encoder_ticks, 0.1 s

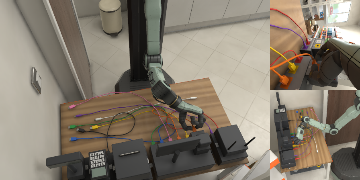R joints 3 30 96 47 -84 -101, 753 125 109, 73 13 -67, -11 99 7, 3, tips 23 41 128, 24 72 130, 8 54 76, -14 52 67. Torso joints 573. Base. Camera 1149 -178 1108, -55 4 -84, 9 100 -2
2080,2384,3138,2579,1093,901,3,23,41,128,24,72,130,8,54,76,-14,52,67,573,0,0,2048

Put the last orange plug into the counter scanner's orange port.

2078,2390,3126,2577,1098,898,0,26,66,113,29,48,115,8,54,76,-14,52,68,573,0,0,2048
